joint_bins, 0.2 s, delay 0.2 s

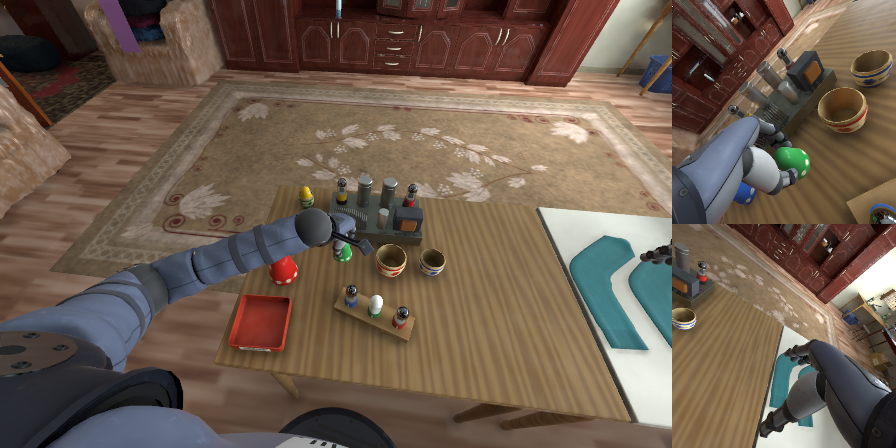R joints -10 132 -17 121 80 -17 52, 462 -405 294, 0 0 -100, 100 0 0, 96, tips 15 -12 123, 21 106 124, 4 106 125, -13 107 122, -28 104 102. L joints 33 35 -54 107 19 -71 48, 533 128 88, 3 0 -100, -99 16 -3, 29, tips 15 -25 124, 24 -68 126, 6 -70 125, -10 -40 60, -21 -40 54. Torso joints 736. Base. Head 17 50. Camera 124 22 683, 61 19 -77, 29 -96 0

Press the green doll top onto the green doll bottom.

128 128 128 128 128 128 128 255 128 128 128 128 128 128 128 128 128 128 128 128 128 128 128 143 133 137 117 149 127 111 37 128 128 128 128 128 128 128 128 128 128 127 127 128 128 128 128 128 128 128 128 128
